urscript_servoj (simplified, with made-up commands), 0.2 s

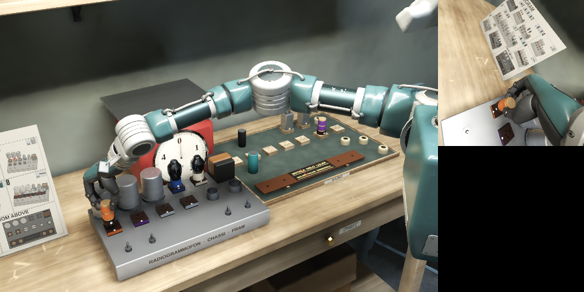R joints 95 10 -109 52 74 -55 57, 762 -19 135, -1 -1 -100, 100 -9 -1, 18, tips 15 27 124, 24 60 126, 6 62 125, -10 43 56, -22 42 51. Torso joints 728. Base. Camera 234 736 779, 26 -83 -49, -96 -28 -3
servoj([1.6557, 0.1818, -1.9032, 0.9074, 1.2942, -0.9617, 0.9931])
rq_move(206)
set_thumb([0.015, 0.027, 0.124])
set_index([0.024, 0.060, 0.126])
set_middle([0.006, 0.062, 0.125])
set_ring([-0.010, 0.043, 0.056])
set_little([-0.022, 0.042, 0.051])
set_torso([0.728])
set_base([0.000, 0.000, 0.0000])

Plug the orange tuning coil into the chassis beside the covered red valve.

servoj([1.6522, 0.1858, -1.9069, 0.9164, 1.2811, -0.9542, 1.0072])
rq_move(245)
set_thumb([0.017, 0.037, 0.122])
set_index([0.023, 0.055, 0.124])
set_middle([0.005, 0.056, 0.123])
set_little([-0.021, 0.041, 0.051])
set_base([0.000, 0.000, -0.0003])
